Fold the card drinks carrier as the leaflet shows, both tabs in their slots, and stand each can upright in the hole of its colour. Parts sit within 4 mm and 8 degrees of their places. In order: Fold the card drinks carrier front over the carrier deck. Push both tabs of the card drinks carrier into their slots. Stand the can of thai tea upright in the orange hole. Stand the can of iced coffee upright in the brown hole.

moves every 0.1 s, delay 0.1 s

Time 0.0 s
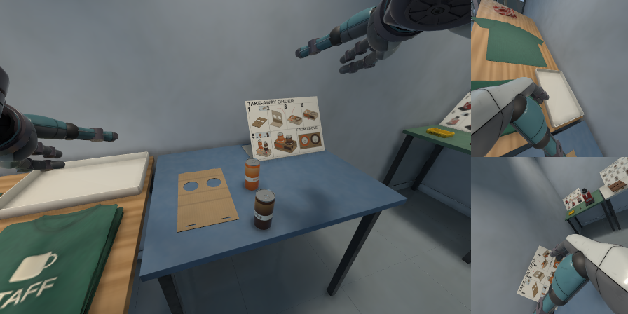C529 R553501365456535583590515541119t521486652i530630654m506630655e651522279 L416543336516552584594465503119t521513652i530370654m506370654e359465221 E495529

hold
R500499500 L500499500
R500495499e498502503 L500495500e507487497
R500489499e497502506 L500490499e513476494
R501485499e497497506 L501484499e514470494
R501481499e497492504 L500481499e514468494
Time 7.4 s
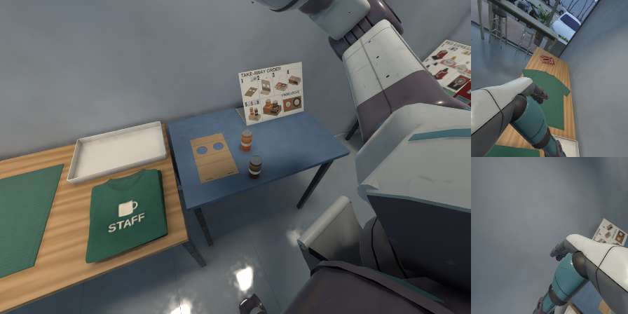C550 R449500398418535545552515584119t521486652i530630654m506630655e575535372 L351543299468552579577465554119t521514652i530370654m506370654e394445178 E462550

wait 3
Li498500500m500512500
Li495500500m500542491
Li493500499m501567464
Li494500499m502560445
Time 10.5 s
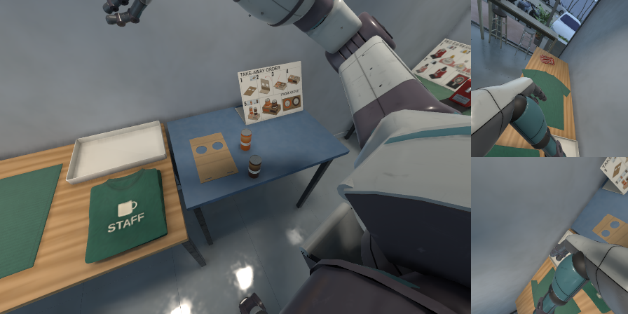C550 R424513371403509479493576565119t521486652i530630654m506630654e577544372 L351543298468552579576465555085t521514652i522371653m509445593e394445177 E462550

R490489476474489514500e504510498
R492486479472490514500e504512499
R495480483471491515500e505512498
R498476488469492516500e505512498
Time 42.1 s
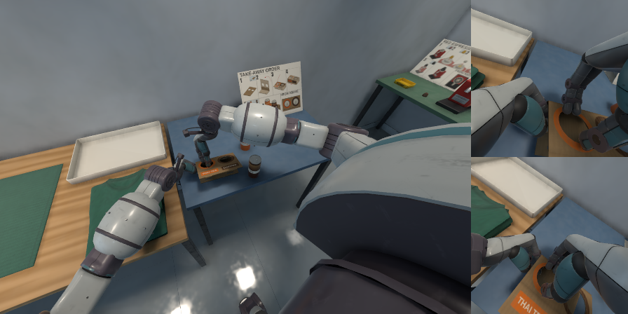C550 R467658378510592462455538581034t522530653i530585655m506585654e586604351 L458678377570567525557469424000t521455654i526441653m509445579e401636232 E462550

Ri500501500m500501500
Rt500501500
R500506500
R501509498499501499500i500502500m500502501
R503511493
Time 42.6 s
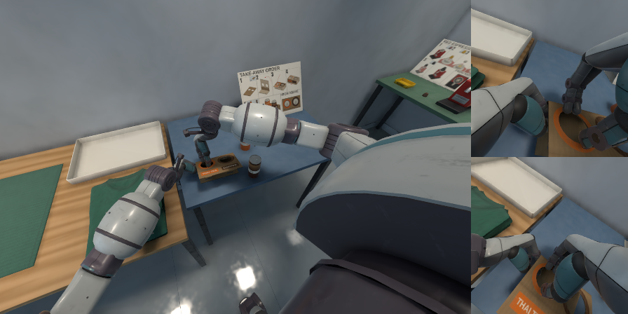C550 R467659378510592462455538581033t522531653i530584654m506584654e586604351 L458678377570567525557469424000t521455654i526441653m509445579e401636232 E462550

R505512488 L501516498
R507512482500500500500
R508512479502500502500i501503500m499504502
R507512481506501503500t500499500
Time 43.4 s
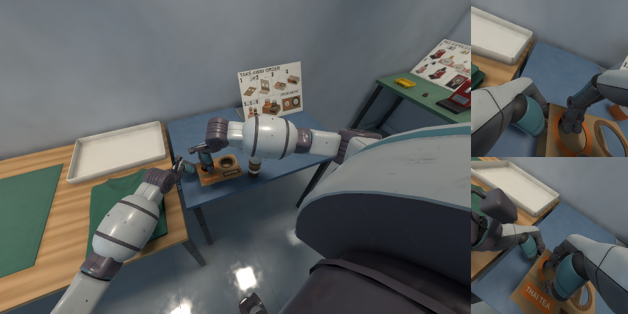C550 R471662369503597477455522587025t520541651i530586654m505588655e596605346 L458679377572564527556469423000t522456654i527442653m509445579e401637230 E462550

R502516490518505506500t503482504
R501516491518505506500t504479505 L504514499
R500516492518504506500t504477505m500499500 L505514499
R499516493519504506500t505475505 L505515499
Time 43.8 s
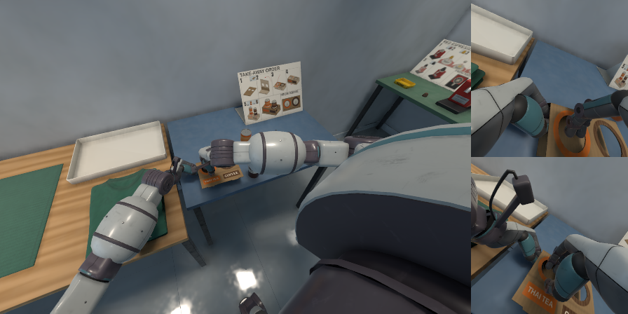C550 R471664368494600502461496592023t519542650i530585655m506586654e601608341 L458679377574562527555469422000t523457654i527444652m509445579e401637230 E462550

R499516494519505505500t505472505 L506515500
R499517495519505505500t506471505 L506516500
R498518496519504505500t507469505e497523480 L506516500
R498518498516503504500t508468504 L506517500
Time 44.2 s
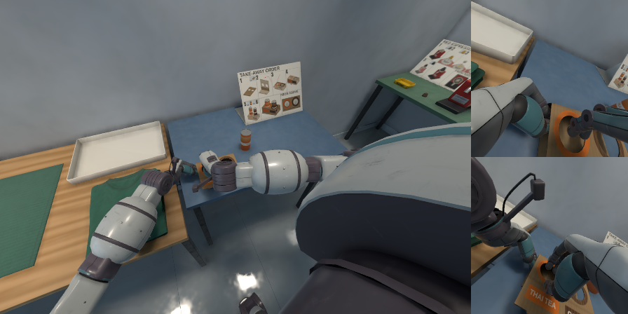C550 R470664367488595528467470589025t519540651i530585654m506585654e602616334 L457679377575561527554468422000t523458655i527445652m509445579e400637230 E462550

R499515499512503503500t507470503
R500513500507502502500t506471502 L509517501
hold
R499513501501500500500t506471502
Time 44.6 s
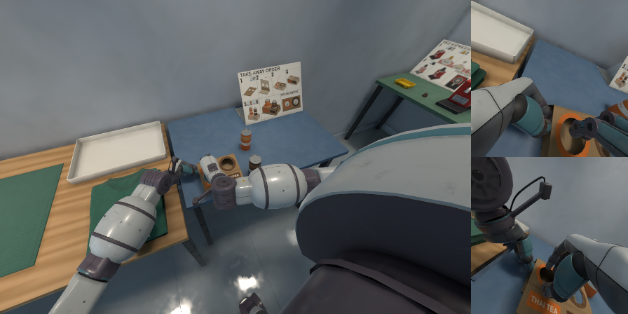C550 R470665367485588544472453584032t521533653i530585654m506585654e602620330 L457679377575561526554468422000t523459655i527446652m509445579e400637230 E462550

hold
Rt506469501i500502500m500501500
R500514502497500499500t507466500i500504500m500504500
R500513502494499498500t507465500
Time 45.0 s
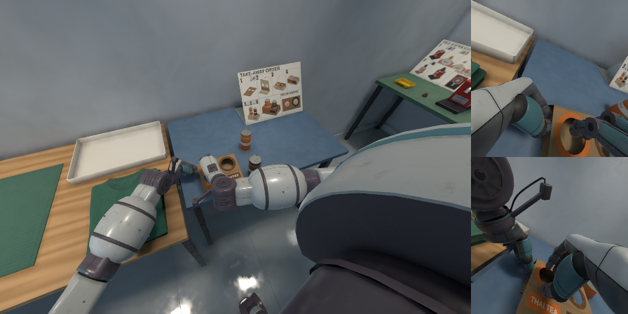C550 R470665367485588545472453583033t521532653i530586655m506586654e601621330 L457680377575561526554467422000t523459655i527446652m509445579e400637230 E462550

R500512503489497497500t507465500
R501511503485496496500t506465500
R501509503482496495500t506464500
R501508502481496494500t504464500
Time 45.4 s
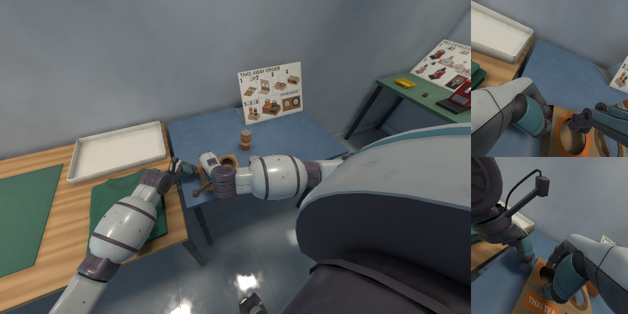C550 R470665368488595530466468589045t525524653i530589655m506589654e602617333 L457679376575561526554468422000t523459655i527446652m509445579e400637230 E462550

R501504507482496495500t500485499 Lt498490498i498491503m500500503
R501500508482496495500t498501500e497481518 L506517500t500477493i501504498m500501504
R501500507482496495500t497510501 L505517500m500500502
R500500507482496495500t497516501 L505517500m500500499
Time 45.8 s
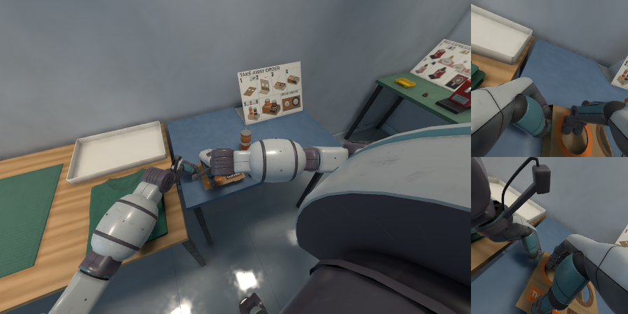C550 R471666368495600504460495591072t528496653i530589655m506589654e601611339 L458679376572565525555468423000t523458655i527445652m509445582e400636231 E462550

R500500507484496495500t495499500i500498500m500499500 L505516500
R500500507486496496500t496501500i500496499m500498499 Li500505498m500499497
R500502507490497497500t497500500i500499500m500502500
R500503506t499507500i500509500m500511501
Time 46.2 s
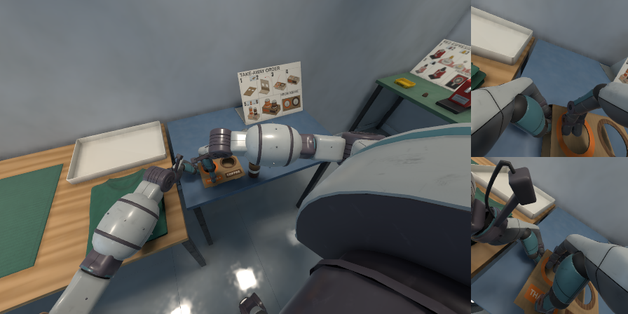C550 R471665369501599483455515588063t523502654i530586654m506586653e598606344 L458679377571566524556468424000t523458655i527444652m509444580e401636232 E462550

R500504506497500499500t499508500i500517501m500515502
R500505506497500500500t499507499i500516500m500516501
R499505507i500513500m500517501
R499504506497499499500i501509499m499514500
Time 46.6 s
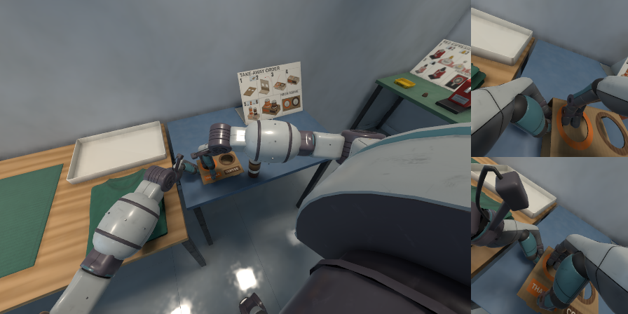C550 R471664370501598480455518587068t522511653i529601655m506598654e597605346 L458679377570567524556469424000t522458655i527444652m509444579e401636232 E462550

R498503506497499499500i501506500m499511500 L503517500
R498502506m499508500 L503516500
R499502507498500500500i501500500
R499501507498499500500m500504500
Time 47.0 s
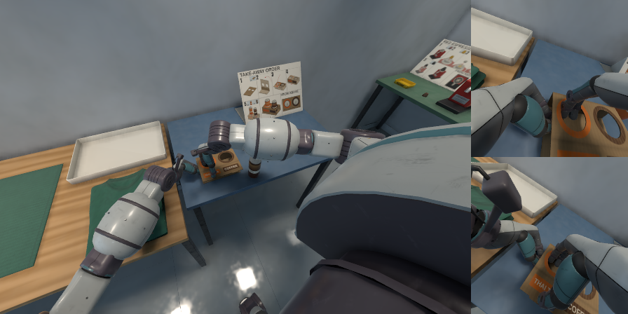C550 R471664371502598478454521587075t521512653i530609654m506608654e597605346 L458679376570567524556468424000t522458655i527444652m509444579e401636232 E462550

Ri500501500m500505500
R499502505t500504500i500498500m500500501
Rt500508500i500495500m500497500
Rt500512500i500492500m500495500
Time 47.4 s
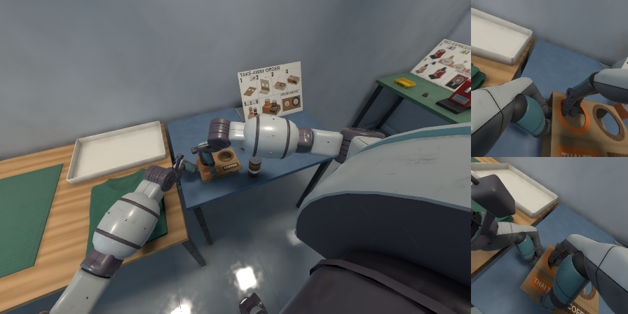C550 R470664373503597477454522586074t522513653i530607654m506608655e596604346 L458679377570567524556468424000t522458655i527444652m509444579e401636232 E462550

Rt500508500
Rt500502500m500497500
Rt500497500
Rt500495500i500501500
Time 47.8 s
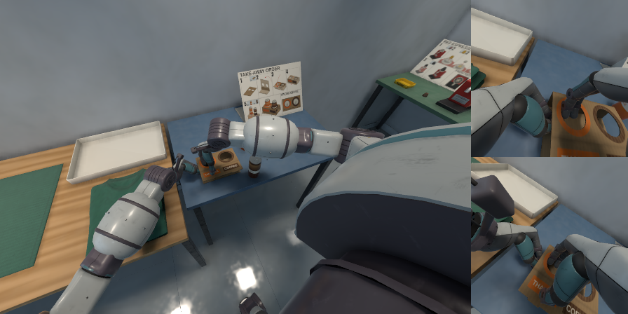C550 R470663373503597477454522586061t522520653i530600654m506603654e596604346 L458679377570567524556468424000t522458655i527444652m509444579e401636232 E462550

Rm500501500
Rt500507500i500498500m500499500
R501503501t500513499i500494500m500497500 L503515499499499503500
Rt501516499i500492500m500496500 L504515500498499505500
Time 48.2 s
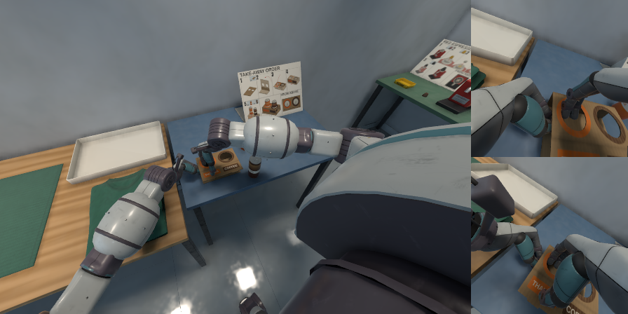C550 R470664373503597477454522586060t522520653i530600654m506601654e596604346 L458679377570567524557468424000t522458655i527444652m509444579e401636232 E462550

R501503500t501513498i500492499m500495499 L504515500497500507500
R501503499t501511498i500493499m500494499 L504514500497500508500
R501504498499500499500t500509498i500494499m500494499 L504514500497500507500
R501504499t500508499i500495500m500495500 L504515500498499506500
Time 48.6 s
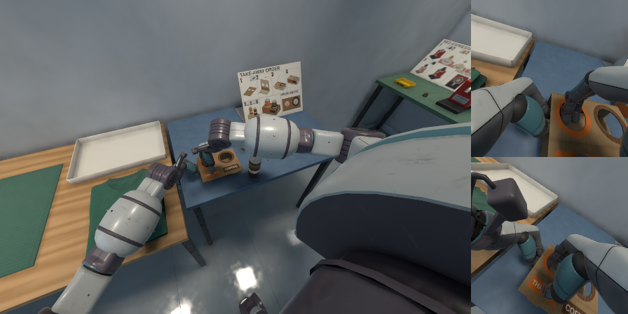C550 R471664372503597477454522586040t522532652i530591653m506595653e597604346 L458678376566572523558471424000t523458655i527444652m509444579e401636234 E462550

R500504500t500508499i500495500m500496500 L504515500498499505500
Rt500508499i500494500m500497500
Rt500508499i500494499m500497500
R500502502t500508499i500493499m500497500 L500502502500500500500
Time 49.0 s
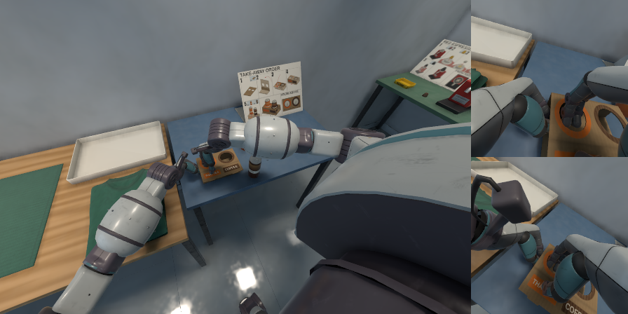C550 R471663372504597476454523586032t522536652i530589654m506589653e597604346 L458678376565572523559471424000t523458655i527444652m509444579e401636234 E462550

Rt500508499i500493499m500497500
R500502502500500500500t500508498i500493499m500497500
Rt500507499i500494499m500497500
Ri500493499m500497500
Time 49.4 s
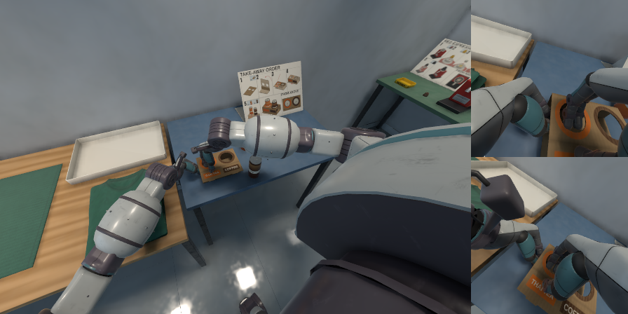C550 R472663371504597476455523586024t522541651i530585654m506586653e597604345 L458678376566571523558471424000t521455654i526442653m509444579e401636232 E462550

Rt500504499i500495499
R500504497t500501500i500496500 L502508500498500503500
R500506495500498501500t500498501i500498500m500500501 L503514499497500505500
R500506494t500496501i500499500m500501501 L504516498496499505500
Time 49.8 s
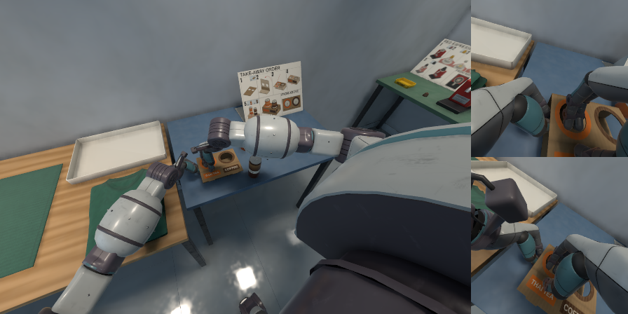C550 R472663372504597476455523586021t522543651i529585654m506584653e597604346 L458678376565573523559472424000t521455654i526442653m509444579e401636233 E462550

R501507494500499500500t500495502 L504517498
R501507494t500494502i501499500m500501500 L504517499
R501507494m500501500
R501506495t500495501m500501500 L504516499497500503500
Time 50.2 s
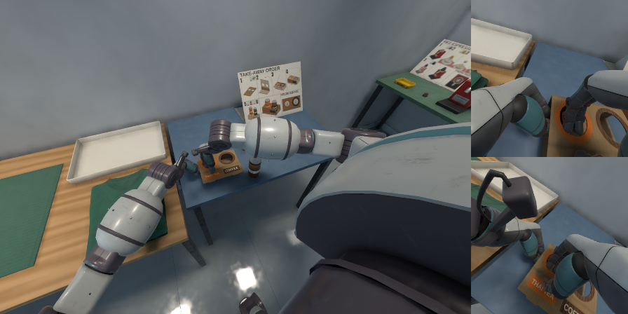C550 R472664371504597477454522586024t521541652i529587654m506585654e597604346 L458678377564573523559472425000t522456654i526442653m509444579e402636234 E462550

R501506495501500500500t500495501i500498500
R501507494504501502500
R501508493509501504500i500498500m500501500
R501509492513502506500
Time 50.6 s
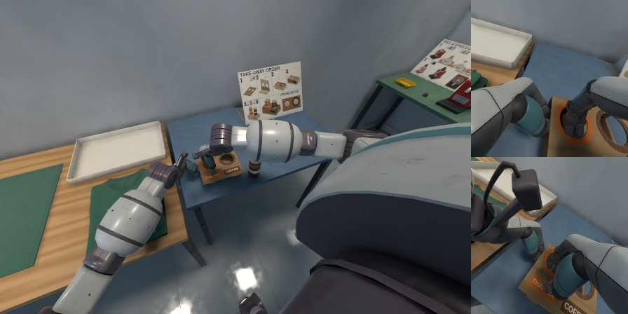C550 R473664369502598481455517588027t521539652i529588655m506585654e599605345 L458678377564573523559472424000t522456654i526442653m509444579e402636234 E462550

R501510491516503507500 L505516499
R501511492517504507500
R500511493518503507500
R500511494518503507500e507516482
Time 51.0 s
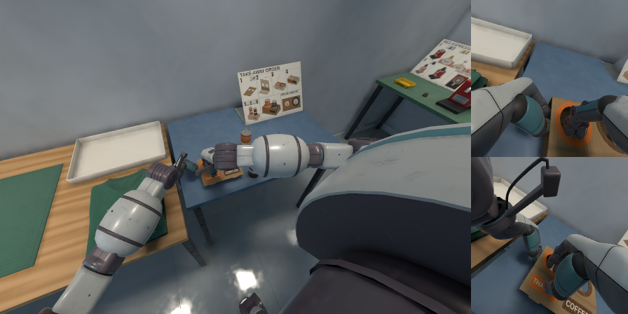C550 R473666368493600505459493591029t520539652i529590655m506587654e603608340 L458678377565572523559472424000t522456654i526442653m509444579e401636234 E462550

R500510495518503507500t502497501e505517481
R499509496519504506500e502520480
R498508496519504506500e500521479
R498508497516503505500
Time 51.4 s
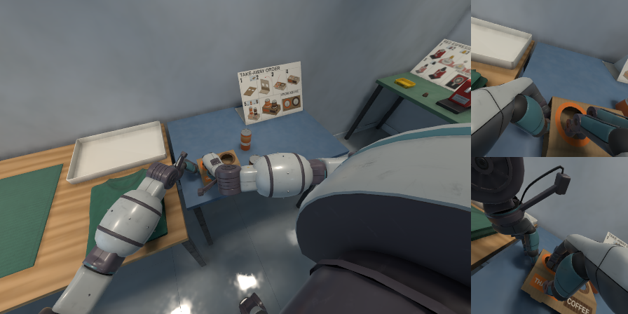C550 R473667367486594531465466588031t519537652i529590655m506588655e605614333 L458678377565573523559472424000t522456655i526443653m509444579e401636234 E462550

R498507498513502504500
R499506500508501502500
hold
hold
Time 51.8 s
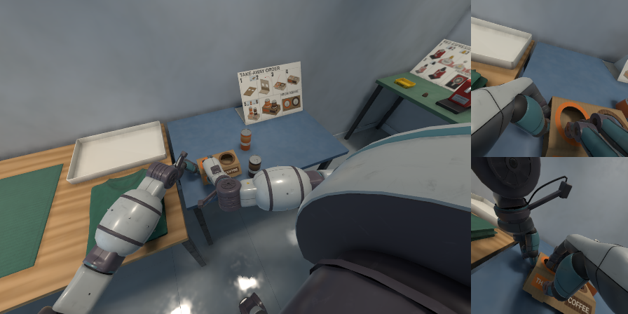C550 R472667367483588545469452582032t519536653i529589655m506588655e605620327 L458678377565573523559471424000t522456655i526443653m509444579e401636234 E462550

hold
L505516499497499505500
L505515499496499506500
L506515499496500508500
R500506502501500501500t502501500m500498500 L506515499495500509500
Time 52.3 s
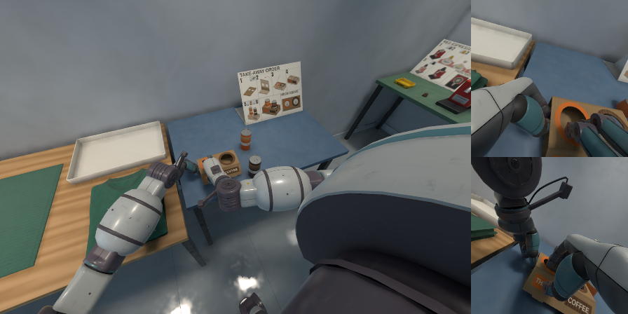C550 R472667367483588545469452582032t519536653i529589655m506588655e605620327 L458678377564573522559471424000t522456655i526443653m509444579e402636234 E462550

R500506503502500501500t502505499i500493498m500497499 L506515499495499509500
R499505503504500502500 L507515499
R499505503505500502500i500494499
R499505503505500502500
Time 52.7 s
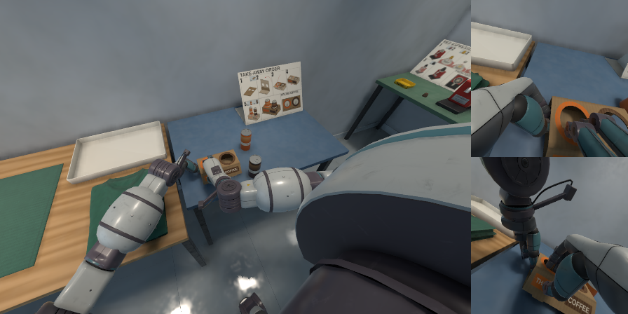C550 R472667368482586548470449581031t519536653i529587654m506587654e605620326 L457678377561577520560472425000t522456655i526443653m509444579e402635236 E462550

R499504503504500502500
R499504504503500502500
R499504504502500501500
R499504503
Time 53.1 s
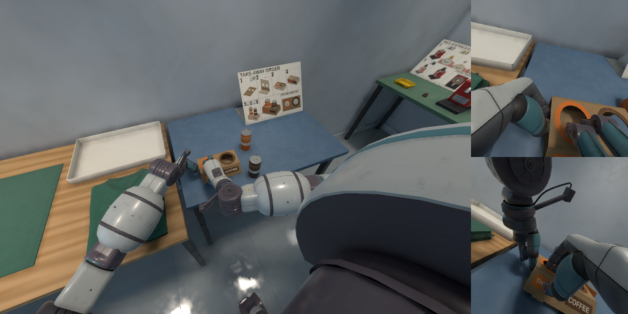C550 R472667368480582553472443577030t519536653i529586655m506586654e606622324 L458678377561577520560472425000t522456655i526443653m509444579e402635236 E462550

hold
hold
R499503504498500500500t501503500i500498500
R499502505496500499500t500499500i500499500m500499500
R498502506493500497500i500501500m500501500
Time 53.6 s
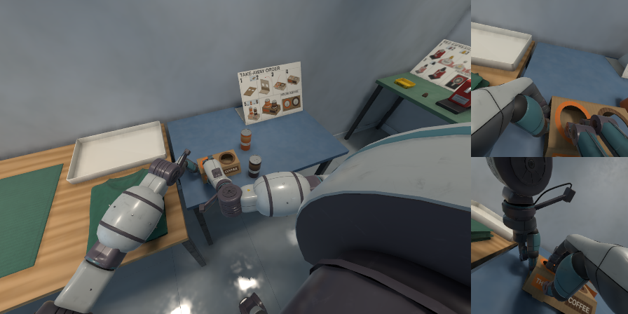C550 R472667368480583553472444578030t519536653i529586655m506586654e605622325 L458678377561577520560472425000t522456655i526443653m509444579e402635236 E462550

R498501507491500496500m500502500
R498501508490500496500t500499500i500502500
R498501509489500496500i500502500m500502500e496491514
R498502509488500496500t501498500i500504500m500503500
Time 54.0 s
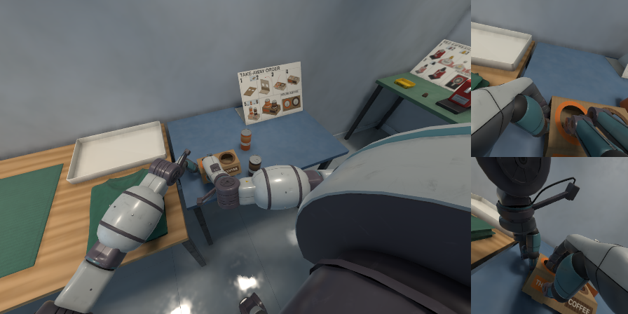C550 R472667369485589543469454583034t519532653i529587655m506587654e604620328 L458678377561577520560472425000t522456655i526443653m509444579e402635236 E462550

R498503508487500496500m500502500
R498505507487499495500i500501500m500501500
R498505506487499495500t504500500i501497500m500499501
R498505504490500496500i501495500m500496501
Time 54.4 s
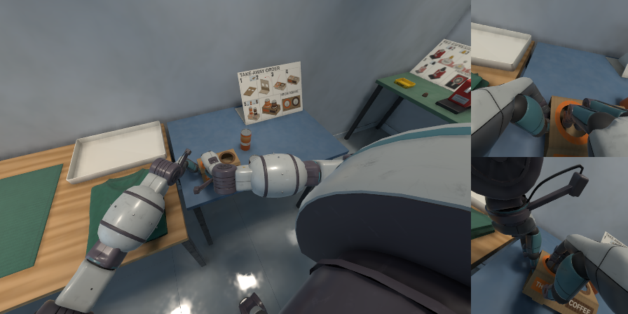C550 R471667370490596527467471590040t517529653i529591655m506589654e602617333 L458678377560577520560472425000t522456655i526443653m509444579e402635237 E462550

R499504502494500498500t504500500i500495500
R500504500498500500500t503499501i500495500m500495500
R500503499500500501500t503500501i500499500m500499500
R500503498502500501500t503505499i500498499m500499499
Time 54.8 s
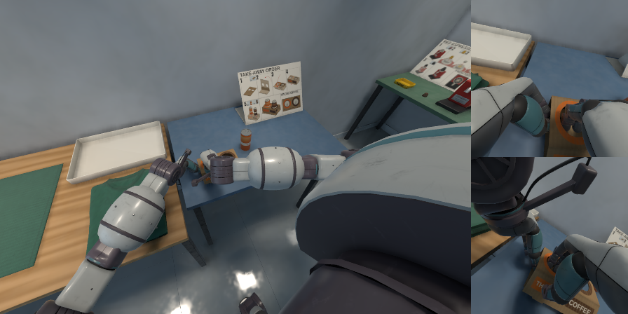C550 R472668370494598518466481592036t519529653i530585655m506585655e600616335 L458678377560577520560472425000t522456655i526443653m509444579e402635237 E462550

R500503498502500501500i500498499
R500503499502500501500
R500502500t502503500i500496499
R499502500i500495499
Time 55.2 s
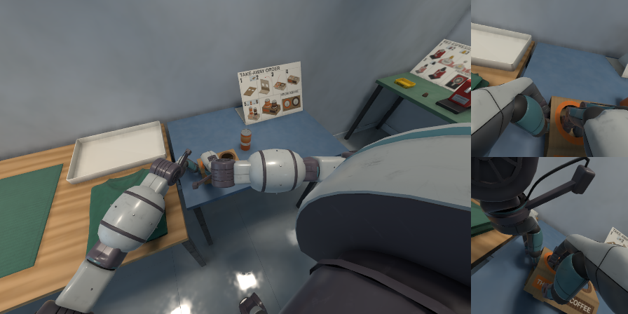C550 R472668369493598520467478592033t520531652i530586654m506584654e601616334 L458678377560577520561472425000t522456655i526443653m509444579e402635237 E462550

Rt501505500i500494499m500499500
Rt501506500i500493499m500498500
Rt502507499i500492499
Rt502508498i500491498m500497499
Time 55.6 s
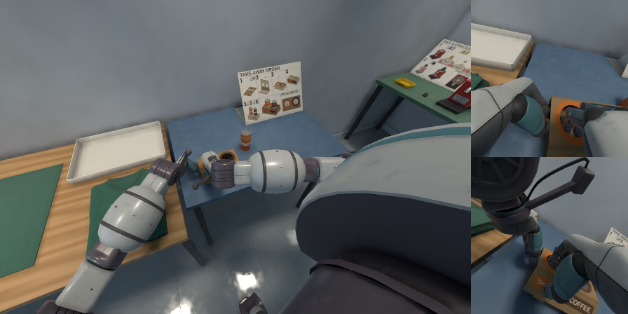C550 R472668369493598521467478592032t520532653i530585655m506583654e601616334 L458678377560577520561473425000t522456655i526443653m509444579e402635236 E462550

Rt502509498i500490498m500497499
Rt502510498i500489497m500497499
Rt502511498
hold
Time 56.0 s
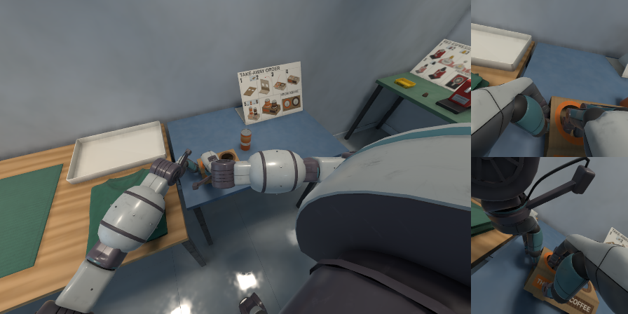C550 R472668369493598521467478592029t520533652i530584654m506581653e601616333 L458678377560578520561473425000t522456655i526443653m509444579e402635236 E462550

hold
hold
R499501500501499501500
R500500500503499502500
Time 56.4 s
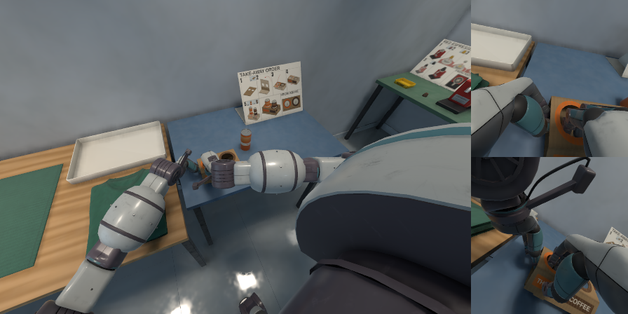C550 R472668369493598521467478592028t520534652i529583654m506581653e601616333 L458678377560578520561473425000t522456655i526443653m509444579e402635236 E462550

R501500500505498502500
R502500500506498503500
R503500500508498504500t500510498i500490498m500498500e509498496
R503501500511498504500 L504516499
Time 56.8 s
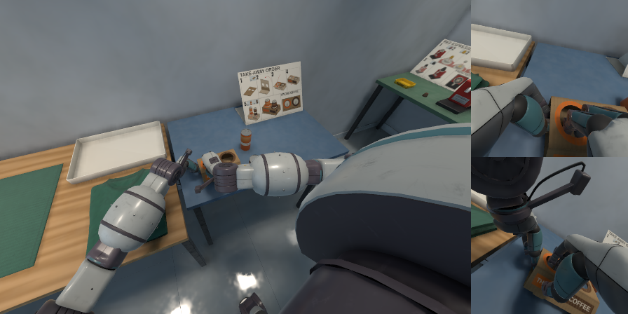C550 R473668369489596527466471590027t521534652i529583654m506581653e603616332 L458678377559578520561473425000t522456655i526443653m509444579e402635237 E462550

R502503501513499505500
R502504501514500506500
R501503501512500505500t498507499i500491498m500497499
R501503501509500503500t497505499i500494499
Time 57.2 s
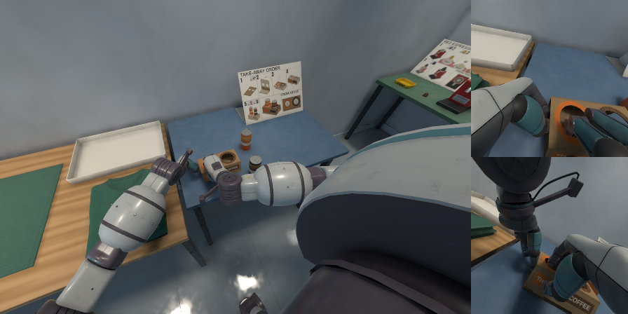C550 R473668369483589542468454583024t522537652i529582654m506581654e606618328 L458678377559578520561473425000t522456655i526443653m509444579e402635237 E462550

R501502501t497503499
Rt496501499i501496498m500500499
Rt497499500i501496499
Rt497499500i501497499
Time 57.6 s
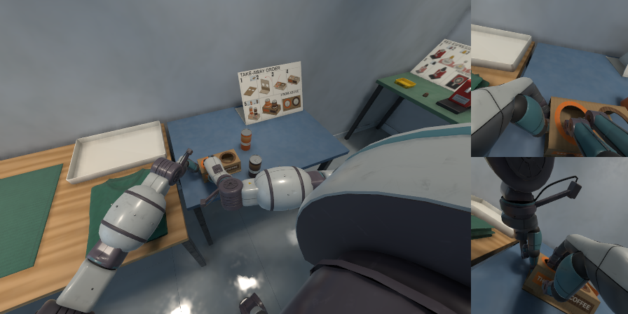C550 R473668369482586547469450581025t521537652i530583654m506581654e607620326 L458678377559578520561473425000t522456655i526443653m509444579e402635237 E462550

Rt497502500i500493498m500498499
Rt497503499i500492498
Rt498507498i500490497m500496498
hold
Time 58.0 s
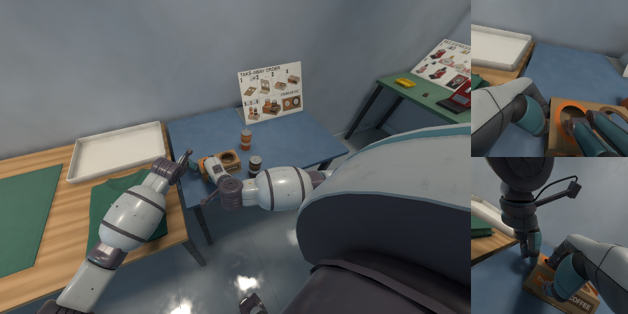C550 R473668369482586547469450581025t521536652i530583654m507581654e607620326 L458678377559578520561473425000t522456655i526443653m509444579e402635237 E462550

R501502502502499501500 L503516499499500501500
R501502502503499501500t497506499 L502516499500500498500
R501504502504499501500 L501516498502500494500e501505490
R501504502504499501500 L501515498503499492500e501505487
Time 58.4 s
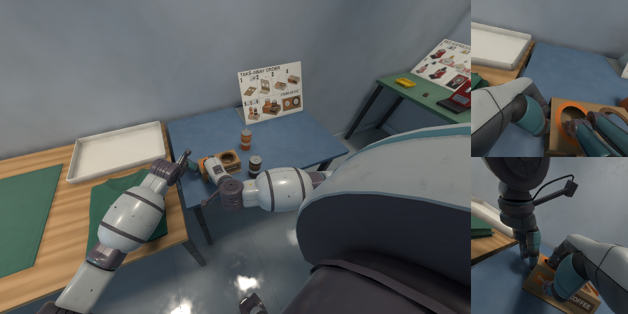C550 R473668370481585549469448579023t521537652i530581654m507580653e607620326 L458678377562576521560472425000t522456655i526443653m509444579e402635236 E462550

R501504502503499501500 L501514498503499493500
R501503502502500501500 L501513499502500495500
R501503502502500501500t497505499i500494499m499499500
hold
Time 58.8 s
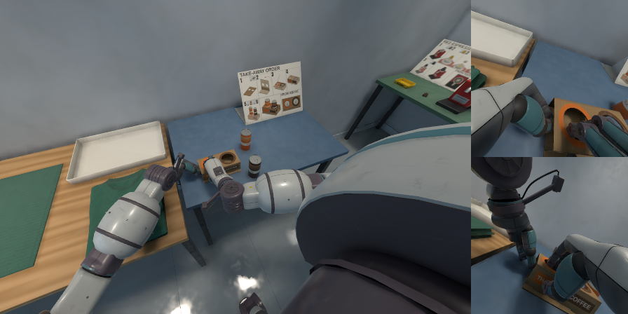C550 R473669370479583551469445578022t521537652i530580654m507579653e607620325 L458678377569568524557469424000t522456655i526443653m509444579e401636232 E462550

Rt497503499i500495499 L503512499499500500500
Rt497502499i500496499m500499500
Rt497501500i500497499
Rt498500500m500501500
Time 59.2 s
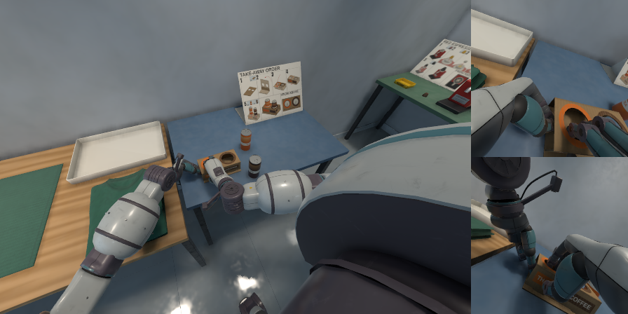C550 R473669370479583552470444577023t520536652i530581654m506579653e607620324 L458679377569568525557469424000t522456655i526443653m509444579e401636232 E462550

R501503503501500500500t498501500i500496499
R501504503502500500500
R500505503504499501500m500499500
R500506503505499502500t497503499i500495498m500498499e500502498
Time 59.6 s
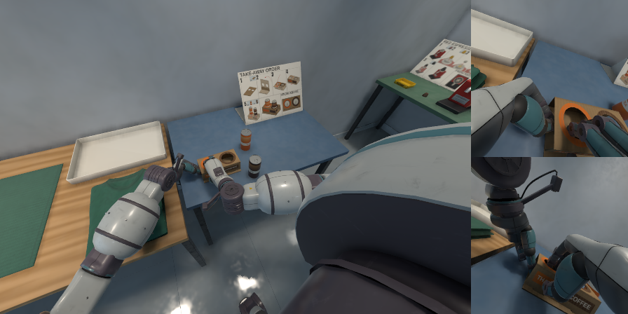C550 R473669370479582553470443576024t520536652i530581654m506581653e607621324 L458679377569568525557469424000t522456655i526443653m509444579e401636232 E462550

R500507504506500502500i500494498e500503498
R500508505506500502500t498504499i500492498m500497499
R500508505505500502500t498506499i500492498
R500507504504500502500
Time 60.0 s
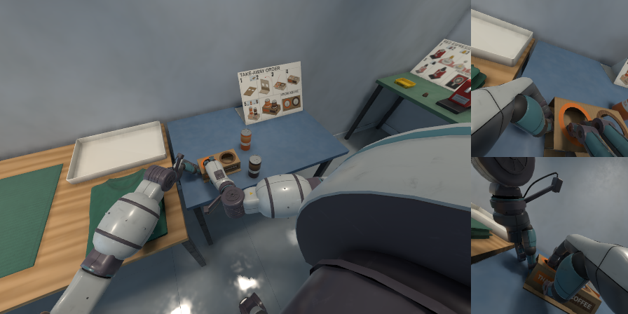C550 R473670370476577559471437572024t520536651i530581654m506580653e607622323 L458678377569568525557469424000t522456655i526443653m509444579e401636232 E462550

R499507505m500497499
R499507505i500492498
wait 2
R500502502500500500500
hold
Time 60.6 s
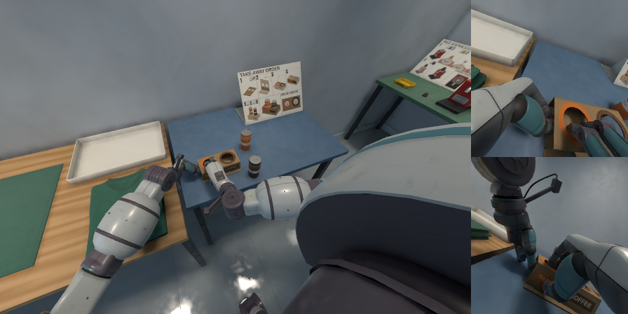C550 R473670371475576560472435571023t519537651i529582654m506580653e607623322 L458678377569568525557469424000t522456655i526443653m509444579e401636232 E462550

hold
hold
hold
R500501502500500500500
Lt501480493i501506497
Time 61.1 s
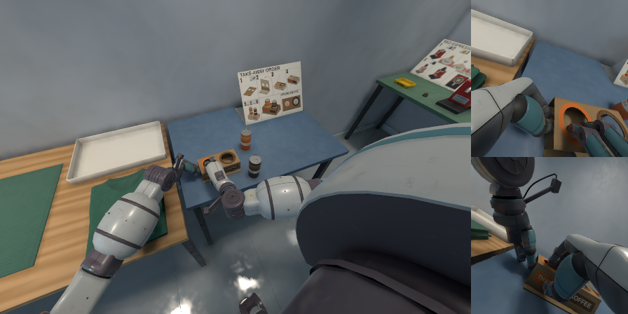C550 R473670370476576560472435571024t519537652i529581654m506580654e607623322 L458678377570568525557469424000t522456655i526443653m509444579e401636232 E462550

Lt501481493
R500502501 Li502505497
R500501501500500500500 Lt501482494i502505498
Li501504498
